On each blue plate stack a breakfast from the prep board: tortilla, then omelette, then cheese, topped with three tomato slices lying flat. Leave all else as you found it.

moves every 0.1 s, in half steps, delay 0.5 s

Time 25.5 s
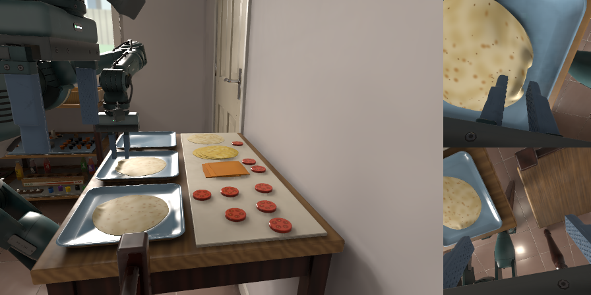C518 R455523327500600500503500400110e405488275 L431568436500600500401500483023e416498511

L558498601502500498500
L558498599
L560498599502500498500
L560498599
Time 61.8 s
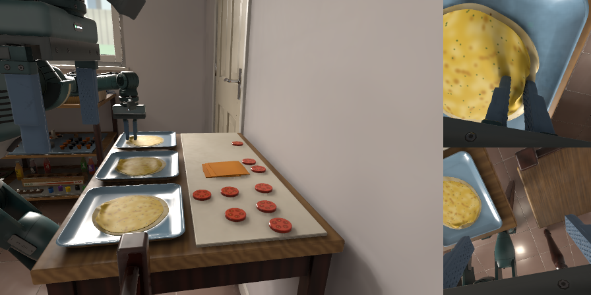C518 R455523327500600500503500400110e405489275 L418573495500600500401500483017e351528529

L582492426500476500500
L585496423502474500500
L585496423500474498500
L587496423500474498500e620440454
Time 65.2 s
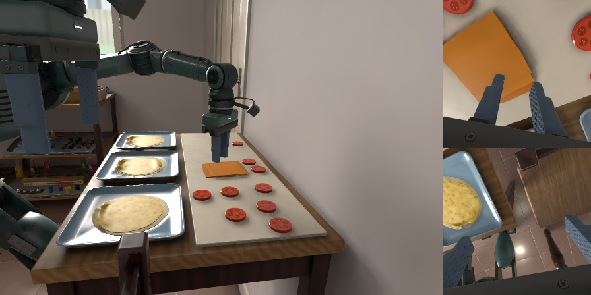C518 R455523327500600500503500400110e405488275 L501563419501600503450503414032e442500465

L500524498
L500510500
hold
hold
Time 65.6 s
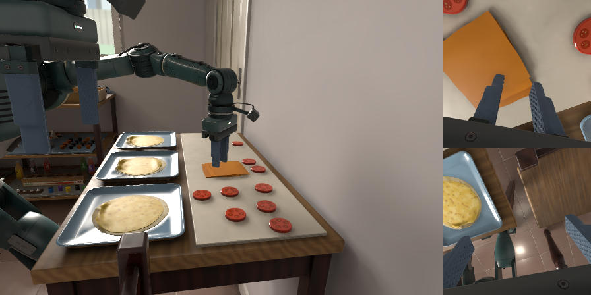C518 R455523327500600500503500400110e405488275 L501569418501600503450503413032e443504464

L502504504500500500484
L503504506500500500468
L503504508
L501504506
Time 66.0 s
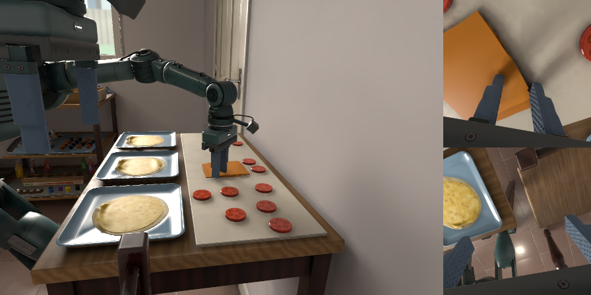C518 R455522327500600500503500400110e405488275 L501574417502600503450503413032e444506464

L502504504
hold
L502504502
L502502502
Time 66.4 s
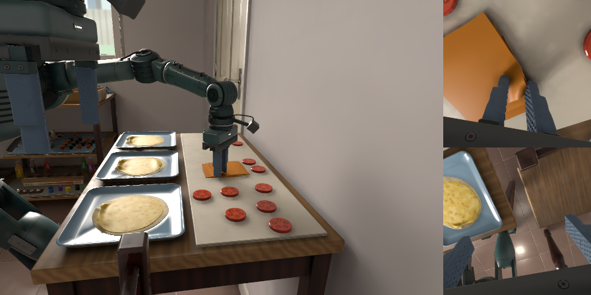C518 R455523327500600500503500400110e405488275 L502574418502600503451504413011e443506465

L502492502
L503476506e496482502
L507448513498500500500e496470504
L510424517496500502500e493466505
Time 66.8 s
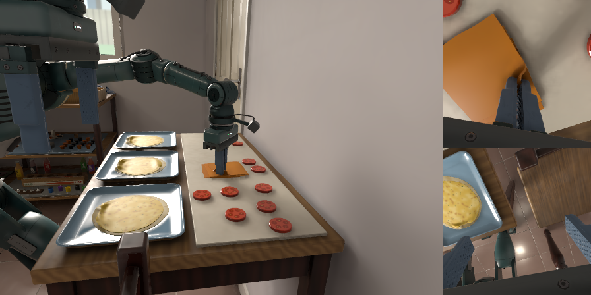C518 R455523327500600500503500400110e405488275 L502574419502600503450503413003e443506465

L510410517496500504500e492466501
L509408513e490468495
L503408506498500502500e491464489
L502414502
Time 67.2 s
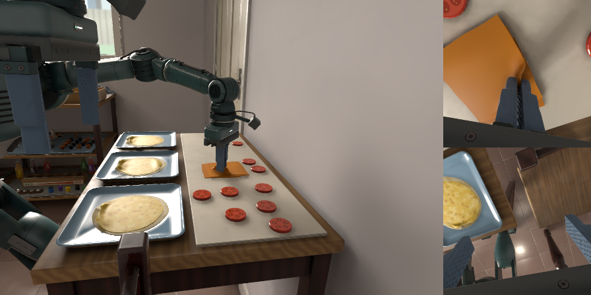C518 R455523327500600500503500400110e405489275 L503566421502600502450503413003e443503465

L500436500
L500460500
L500482500
hold
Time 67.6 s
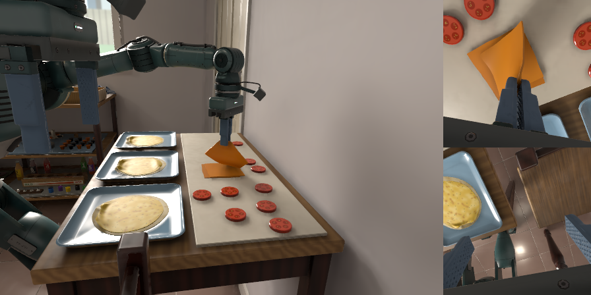C518 R455523327500600500503500400110e405489275 L505549423500600500450500413003e441495465

hold
hold
hold
hold
